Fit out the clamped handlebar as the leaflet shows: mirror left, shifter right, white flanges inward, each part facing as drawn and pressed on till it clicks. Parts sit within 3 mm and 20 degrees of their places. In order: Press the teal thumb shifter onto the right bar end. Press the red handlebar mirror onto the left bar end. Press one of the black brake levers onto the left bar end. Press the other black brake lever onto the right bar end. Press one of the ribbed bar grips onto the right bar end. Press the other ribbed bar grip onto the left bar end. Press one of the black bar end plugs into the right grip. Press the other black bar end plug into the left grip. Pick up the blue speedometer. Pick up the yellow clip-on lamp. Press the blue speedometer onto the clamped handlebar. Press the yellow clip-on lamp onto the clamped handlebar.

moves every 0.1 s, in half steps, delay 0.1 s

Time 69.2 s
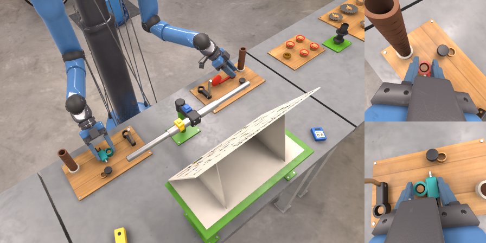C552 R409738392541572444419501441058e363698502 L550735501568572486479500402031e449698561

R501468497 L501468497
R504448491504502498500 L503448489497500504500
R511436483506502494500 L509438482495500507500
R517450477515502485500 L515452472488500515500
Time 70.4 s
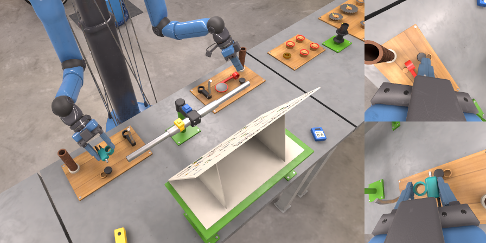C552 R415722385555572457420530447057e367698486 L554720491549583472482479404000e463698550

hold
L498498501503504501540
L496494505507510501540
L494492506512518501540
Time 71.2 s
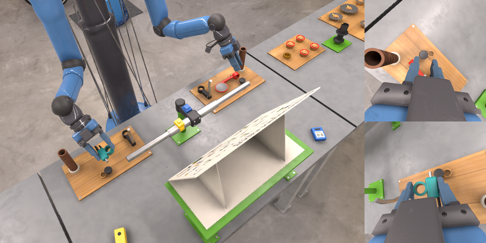C552 R415722385555572457420529447057e367698486 L552719492544586474464490407036e465697549

L495494507519530501500
L495494507519528501500
L494494506519528501500
L494494506519530501500
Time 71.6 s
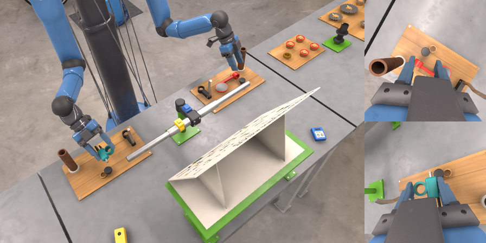C552 R415722385555572457420529447057e367698486 L551718493538590477444502417048e468697547

L494494506520530499500
L495494507520530499500
L495494507519530501500
L495498507519528501500
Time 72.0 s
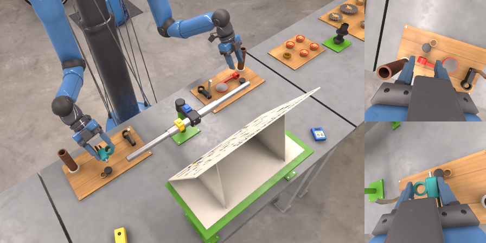C552 R415722385555572457420529447057e367698486 L550716495533593482427514434048e470696546

L497504506516524501500
L501516502512516501500
L504522500
L503516501
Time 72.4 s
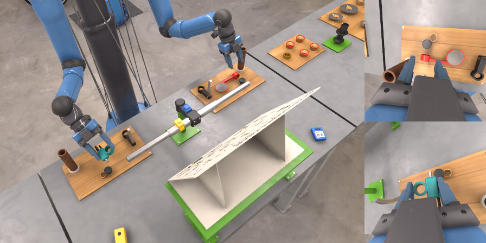C552 R415722385555572457420529447057e367698486 L549718496530595488416520450048e472695544

L500506500500500500500
L500500500
hold
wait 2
L502512499
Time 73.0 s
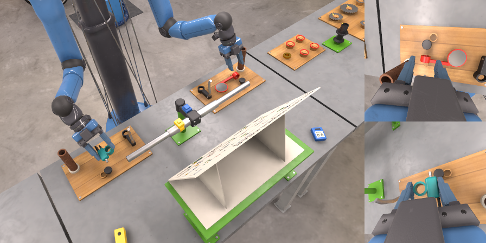C552 R415722385555572457420529447057e367698486 L550720496530595488416521450048e472695544

L506528499
L512548496
L513562495498500501500
L512554496
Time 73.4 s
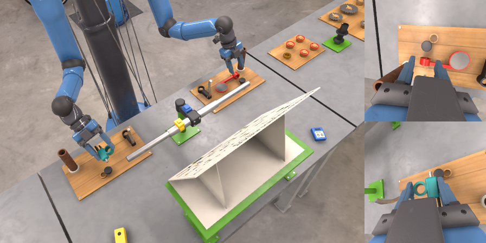C552 R415722385555572457420529447057e367698486 L551726495530595488416521450048e471696545

L508536498
L506524499
L504518500
hold
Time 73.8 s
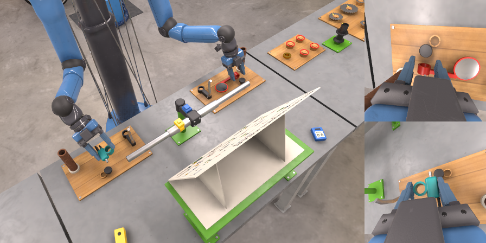C552 R415722385555572457420529447057e367698486 L553736494530595488416520450048e471696545

hold
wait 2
L500500500500500500460
L500500500500500500460
L500500500500500500460
